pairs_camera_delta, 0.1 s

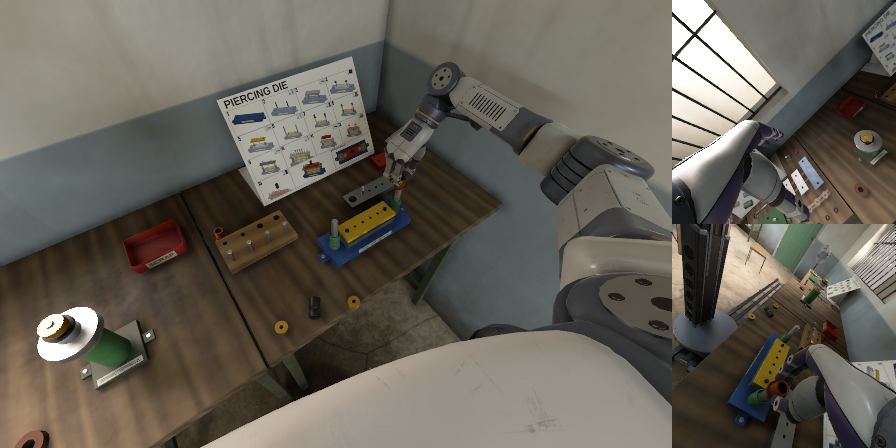R 162 -113 721, 1 62 78, -82 45 -35, 16, tips 15 30 124, 24 62 125, 6 61 125, -10 43 56, -22 42 51. L -595 82 105, 0 60 80, 41 73 -55, 96, tips 15 12 123, 21 -106 124, 4 -106 125, -13 -107 122, -28 -104 102. Base. Head -24 53. Camera 1513, 0 -60 -80

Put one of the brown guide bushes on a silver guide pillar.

R: position x=+0 y=+2 z=+3 grip=-15 thumb thumb_x=+2 thumb_y=+11 thumb_z=-3 index index_x=-1 index_y=-6 index_z=-2 middle middle_x=+0 middle_y=-4 middle_z=-2 ring ring_x=+0 ring_y=+0 ring_z=+0 little little_x=+0 little_y=+0 little_z=+0 | L: position x=+0 y=+0 z=+0
